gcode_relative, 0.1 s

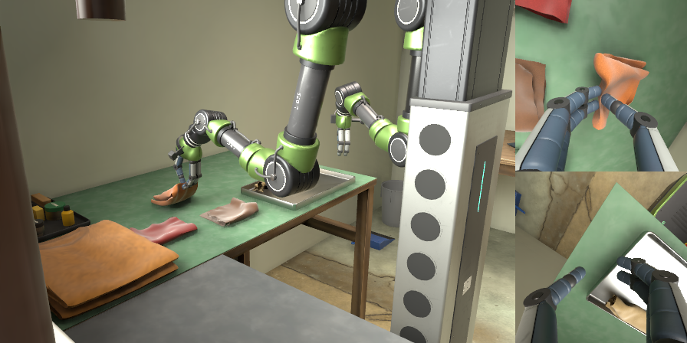R 445 -414 104, 6 -6 -100, -68 73 -9, 44, tips 0 -31 146, 12 30 147, -12 30 146. L 626 177 82, 23 2 -97, 97 11 23, 0, tips 0 8 146, 12 -8 148, -12 -9 148. Base. Camera -462 975 534, 66 -68 -30, -72 -69 -1

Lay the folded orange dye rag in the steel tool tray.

T1 G91 G1 X0.0 Y0.0 Z0.0 A0.0 B0.0 C0.0 S45.3
T2 G91 G1 X-0.7 Y-1.6 Z6.8 A0.1 B-1.0 C-0.1 S0.0
